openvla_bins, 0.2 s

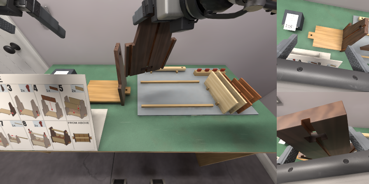R 47 -197 272, -38 -34 86, 92 -26 30, 103. L -245 -148 238, -3 3 100, 100 8 3, 110. Base. Head 0 49. Camera 458, 0 -66 -75

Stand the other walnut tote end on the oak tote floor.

116 103 101 142 107 115 218 157 112 108 133 140 151 255 128 128 128 128 128
